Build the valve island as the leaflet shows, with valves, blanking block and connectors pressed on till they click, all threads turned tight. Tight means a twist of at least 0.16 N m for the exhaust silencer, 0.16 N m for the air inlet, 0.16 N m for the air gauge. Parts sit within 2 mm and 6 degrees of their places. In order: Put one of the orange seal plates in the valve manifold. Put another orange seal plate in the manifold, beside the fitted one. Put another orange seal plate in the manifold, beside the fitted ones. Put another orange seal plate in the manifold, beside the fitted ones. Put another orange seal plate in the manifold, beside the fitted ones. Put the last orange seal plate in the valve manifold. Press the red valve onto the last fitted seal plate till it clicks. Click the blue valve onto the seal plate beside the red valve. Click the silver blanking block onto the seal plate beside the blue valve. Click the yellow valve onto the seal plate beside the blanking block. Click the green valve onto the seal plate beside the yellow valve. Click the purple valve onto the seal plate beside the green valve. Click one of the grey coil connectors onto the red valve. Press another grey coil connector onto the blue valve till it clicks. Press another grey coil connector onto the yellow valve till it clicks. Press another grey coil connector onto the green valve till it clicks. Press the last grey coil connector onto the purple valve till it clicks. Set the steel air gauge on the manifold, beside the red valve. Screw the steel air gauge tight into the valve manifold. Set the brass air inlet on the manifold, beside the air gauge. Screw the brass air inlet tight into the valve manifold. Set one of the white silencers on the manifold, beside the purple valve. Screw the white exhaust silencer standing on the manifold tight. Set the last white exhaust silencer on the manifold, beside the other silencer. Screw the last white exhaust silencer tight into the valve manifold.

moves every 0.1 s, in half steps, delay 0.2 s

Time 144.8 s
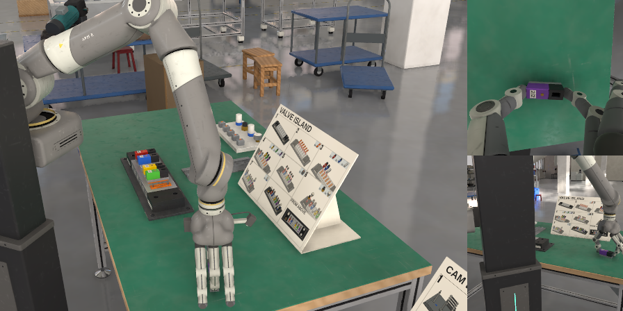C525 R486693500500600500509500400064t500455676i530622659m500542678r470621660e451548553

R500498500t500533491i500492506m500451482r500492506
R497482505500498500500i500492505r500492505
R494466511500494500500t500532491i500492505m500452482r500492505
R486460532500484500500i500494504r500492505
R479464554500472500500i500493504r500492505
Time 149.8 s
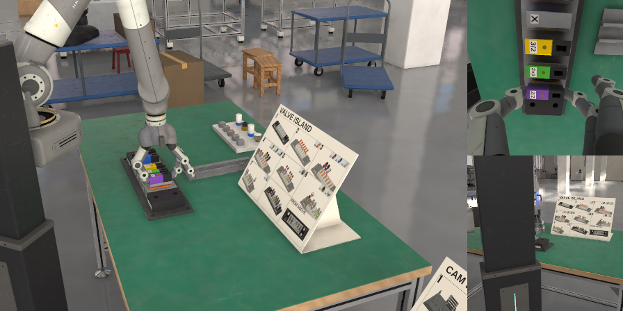C525 R441681604500600500593500537063t500456676i530596676m500542677r470595677e416517597

R500520502t500525494m500462489
R500516502t500509499m500487498
R500510502t500499500m500500501
R500506500t500498500m500502500
R500498500t500497500m500503500
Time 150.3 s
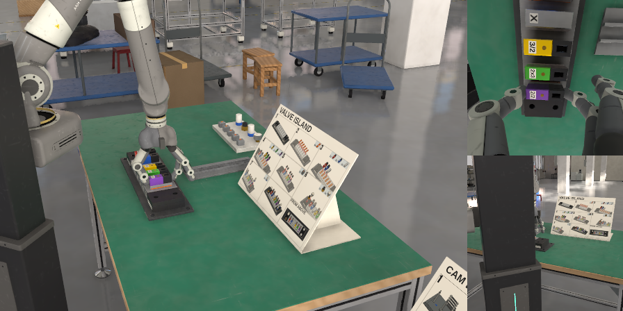C525 R442682604500600500593500537064t500455675i530596676m500542677r470595677e417518597

R500494500t500497500m500503500
Rt500494500i500514493m500506500r500515492
Rt500495501i500517491r500517491
Rt500497500i500516490m500503500r500517490
Ri500514490r500515489
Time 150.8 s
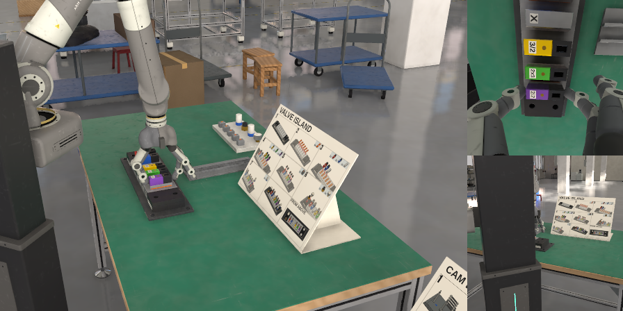C525 R442682604500600500593500537075t500450675i530603673m500548678r470602673e417518597

Ri500513490r500513490
Rr500510492
R500488500i500505496
R500470500i500502498r500502498
R500450500t500500501
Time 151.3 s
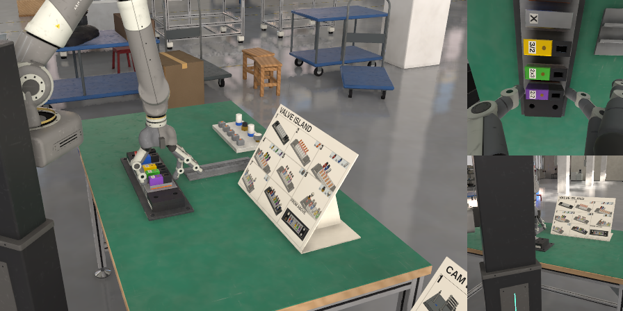C525 R442682604500600500593500537079t500448675i530623659m500550678r470623659e416518597

R500432498r500501499
R500426500i500503497
R500432500498500502500
R500444500
R500456502
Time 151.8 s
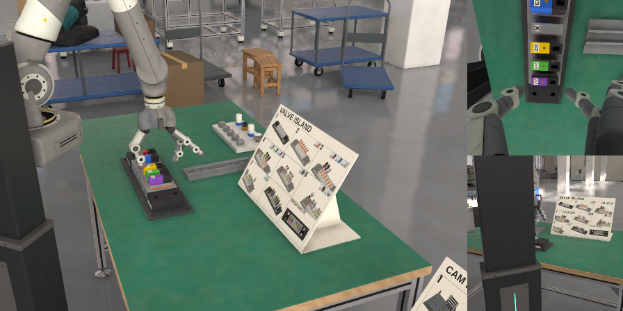C525 R441665604500600500593499537079t500448676i530621660m500550678r470625657e402508592

R500472500
R502488500i500504496
hold
hold
hold
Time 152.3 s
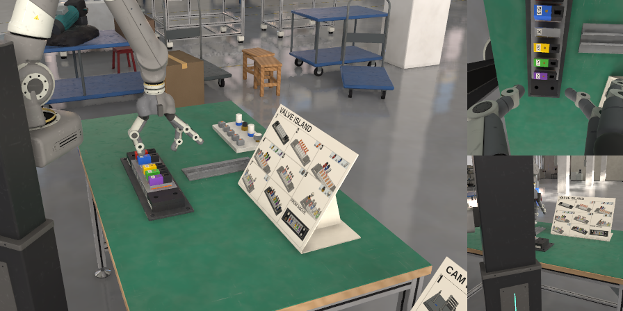C525 R441657604500600500593500537079t500448676i530622660m500550678r470625657e393503587

B505500500
B518500500
R501502504 B531500500
B536500500
B529500500
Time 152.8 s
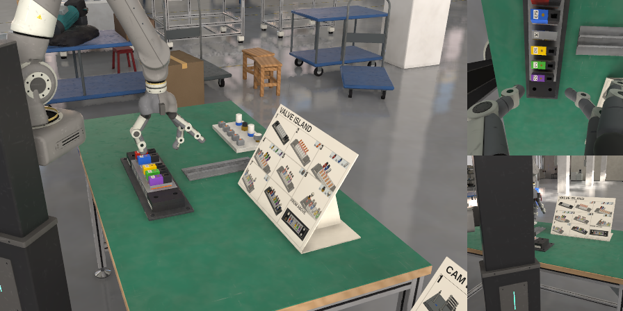C525 R443657608500600500593500537079t500448676i530622660m500550678r470625657e395503591

B515500500
hold
hold
hold
hold
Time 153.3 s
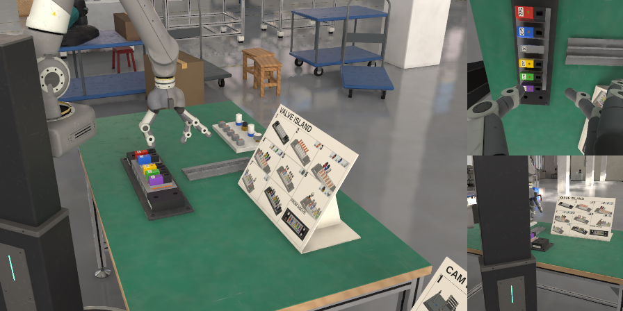C525 R447657618499600499593501537079t500448676i530622660m500550678r470625657e399504602

R508494511t500507500i500503497m500492501
R517490523t500512500m500488501
R529498541m500488500
R541512559t500512500m500488500
R554520574t500512500m500489500
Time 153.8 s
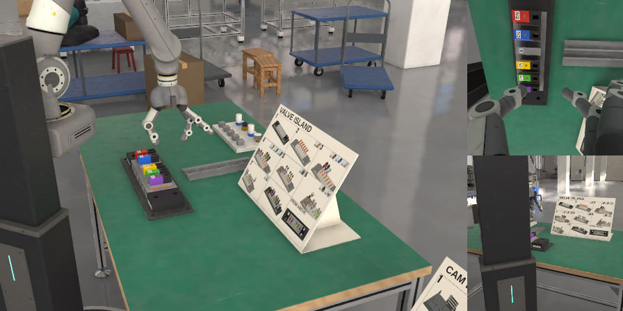C525 R449656621500600500593501537068t500453676i530621660m500543678r470625657e399504603

R563522585t500506500m500495500
R566522590t500506500m500496500
R566524592t500504499i500503497m500495499r500499501
R566524592t500509497i500501499m500487496r500494505
R566524592t500504499i500504496m500496499r500499500
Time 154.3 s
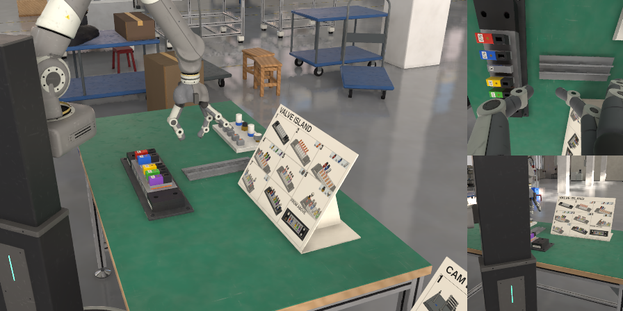C525 R466661644499600499593502537041t500466676i530621661m500530678r470625657e410513617

R566524592t500500501m500503501r500501499
R566526592t500498501i500505496r500504497
R566526590
R566526590i500505496
R566526588i500502498
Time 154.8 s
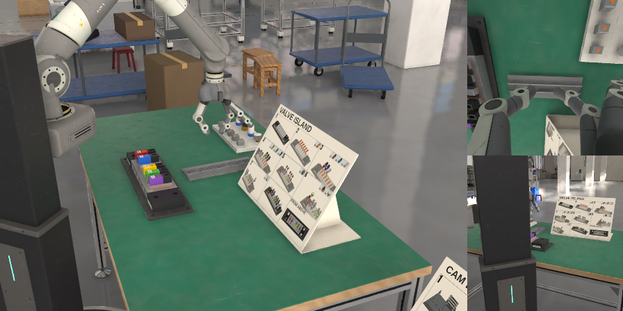C525 R484668670499600499593502537034t500470676i530622660m500527678r470625657e421531633

R563526585
R557524576504500497500i500501499
R550520565i500503497
R537522548
R527526531
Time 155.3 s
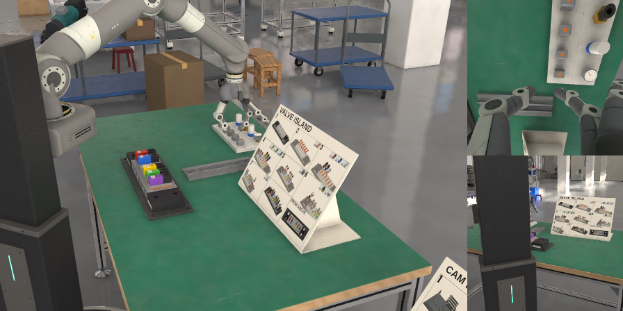C525 R501676693499600499593501537035t500469676i530622659m500528678r470625657e431554644

R516526517
R505522505
R500512500
hold
hold
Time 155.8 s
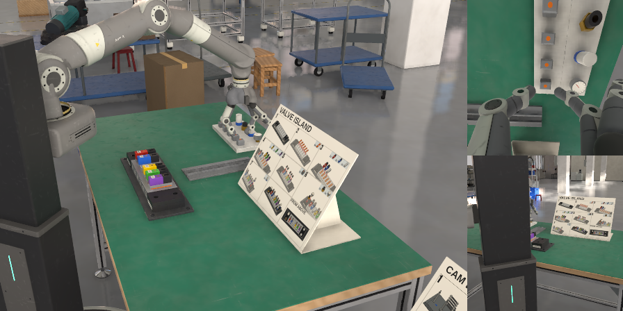C525 R506682699499600500593501537035t500469676i530622659m500528678r470625657e435568647

hold
hold
R504512499
R506524499
R504532497
R500532500t500504500i500502498m500496500
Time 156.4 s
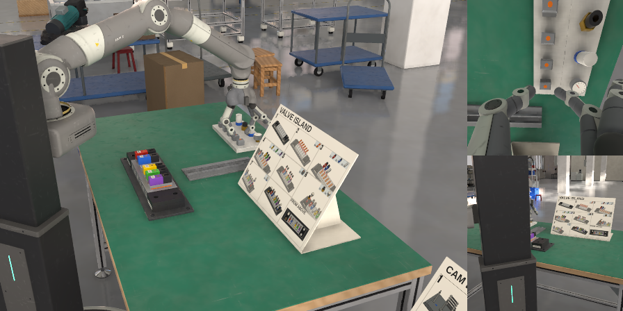C525 R506683699500600500593500537035t500469676i530622659m500528678r470625657e435569647

R498528500t500512500m500488500
R500520500t500512500
R502508500t500502499i500502498m500497499r500499501
Rt500500499i500501499m500498498r500497502
Ri500499500r500496503
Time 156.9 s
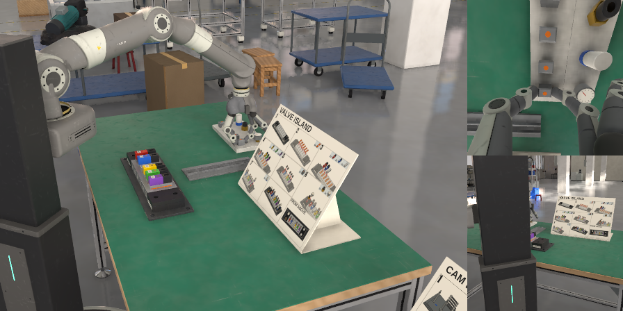C525 R506690699500600500593500537023t500475676i530622660m500522678r470625657e437574647

R500502500t500503499m500496499r500497503
Ri500501499r500495504
hold
hold
R500482500t500505499i500503498m500493498r500497503
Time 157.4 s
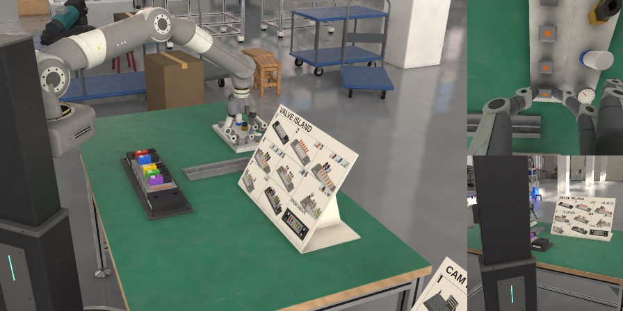C525 R506691699500600500593500537023t500476676i530616664m500522678r470620661e437574647

R495464497t500507498i500498501m500490497r500492505
R479458488i500495503
R460466476t500508498i500494504m500487496r500496503
R438472466t500518494i500493505m500473489r500504497
R421474455t500528487i500492505m500459478r500506496
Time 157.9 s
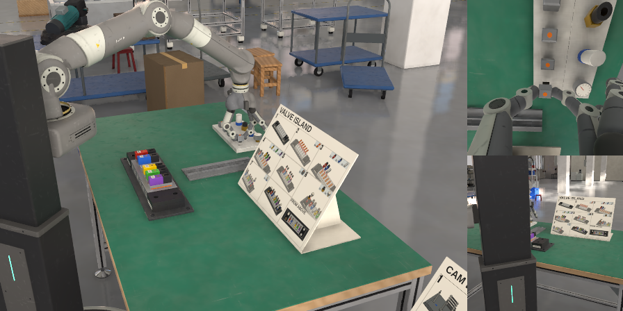C525 R504685698500600500593500537021t500476676i530614665m500521678r470609670e435567647

R411474445t500530486i500492505m500456475r500502498
R404472442i500494503m500456475r500500499
R400472441i500494503r500499501
R400474441i500494503r500493504
R399476439i500494503r500492505
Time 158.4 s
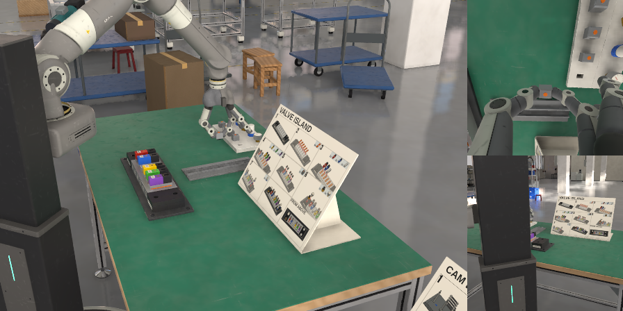C525 R483678685501600501593499537019t500478675i530604672m500520677r470609669e423542642

R399476439i500495502r500495503
R400478441r500496502
R402478441
R406480444
R414484449i500499500r500498501
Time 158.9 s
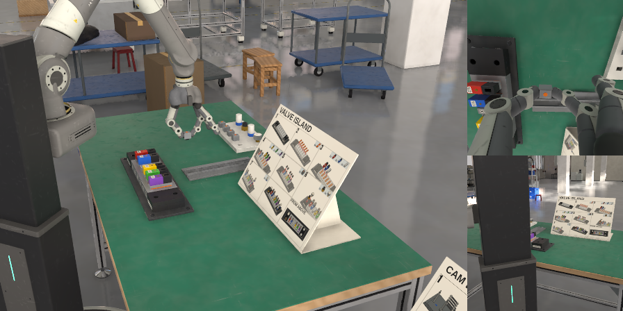C525 R455671668501600501593499537019t500478675i530595676m500520677r470602673e408522633

R425488454
R437492464
R456504475
R472518483
R486526493
